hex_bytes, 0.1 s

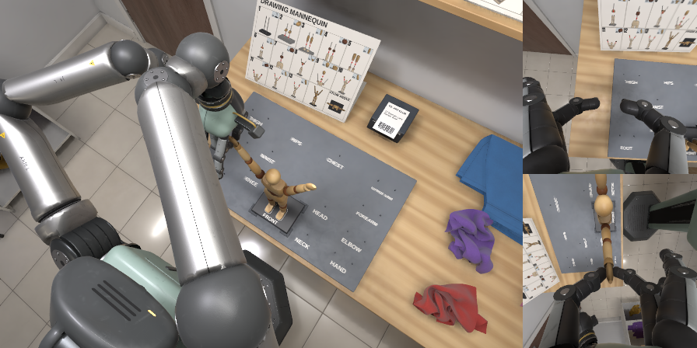R -114 606 286, 1 100 -7, -55 -5 -83, 5, tips 0 -12 144, 23 78 145, 0 10 146, -23 84 143. L -228 785 564, 28 87 41, 83 0 -56, 26, tips 0 23 129, 23 -100 132, 0 -21 131, -23 -103 129. Base. Camera 1049, -8 94 32, 100 9 0

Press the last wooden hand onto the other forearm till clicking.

80B7F8818800800800FFF800800800800800800800800800800800800800800800800800800CA0800800800800800800800800800800800800800800800
